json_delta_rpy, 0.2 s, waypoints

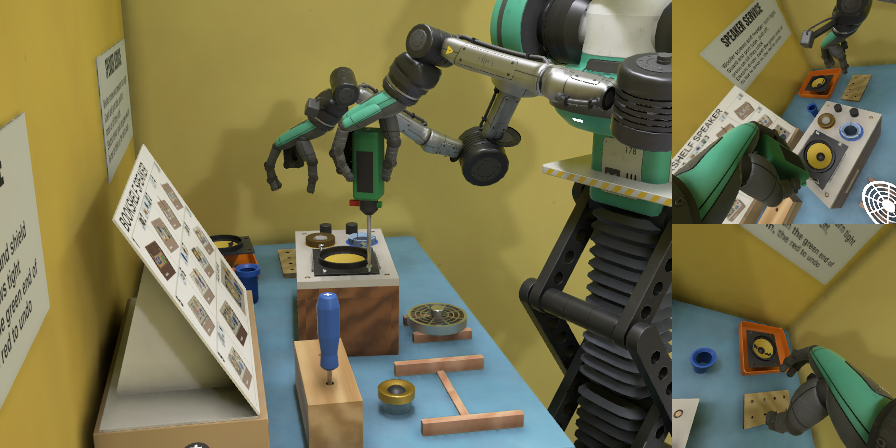R 366 -501 195, 1 0 -100, 56 -83 0, 60, tips 15 9 124, 24 84 125, 6 84 125, -10 40 66, -21 39 60. L 422 -155 298, -2 -2 -100, -59 81 0, 36, tips 18 -21 124, 23 -72 126, 4 -71 125, -13 -68 121, -28 -66 109. Base. Camera 1107 858 593, -50 -81 -30, -85 53 -2

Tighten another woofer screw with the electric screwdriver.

{"right": {"position": {"x": 0.0, "y": 0.5, "z": -1.0}, "rotation": {"roll": -0.6, "pitch": -0.4, "yaw": 0.4}, "thumb": {"thumb_x": 0.1, "thumb_y": -0.3, "thumb_z": 0.0}, "index": {"index_x": 0.5, "index_y": -0.4, "index_z": 0.0}, "middle": {"middle_x": -0.3, "middle_y": 0.4, "middle_z": 0.0}, "ring": {"ring_x": 0.0, "ring_y": 0.0, "ring_z": 0.4}, "little": {"little_x": 0.8, "little_y": 0.0, "little_z": -0.7}}, "left": {"position": {"x": -0.6, "y": 2.8, "z": -10.0}, "rotation": {"roll": 0.0, "pitch": -0.4, "yaw": 0.5}, "grip": 0.21, "thumb": {"thumb_x": 2.1, "thumb_y": -38.0, "thumb_z": -14.0}, "index": {"index_x": -1.5, "index_y": 21.9, "index_z": -6.1}, "middle": {"middle_x": 0.1, "middle_y": 13.5, "middle_z": -4.5}, "ring": {"ring_x": 0.5, "ring_y": 4.6, "ring_z": -1.0}, "little": {"little_x": 0.1, "little_y": 0.1, "little_z": 0.0}}, "base": {"forward": -0.3, "left": 0.0, "turn_left": 0.0}}
